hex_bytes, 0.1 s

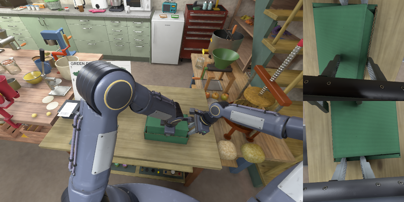R 213 649 395, -37 92 12, 12 -8 99, 30. L 90 623 393, 3 95 30, -12 30 -94, 60. Base. Head 11 47. Camera 741, 0 73 69, 100 0 0

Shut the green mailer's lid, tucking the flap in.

800800800800800800B917FB80880B7337FF7FC74C800800800800800
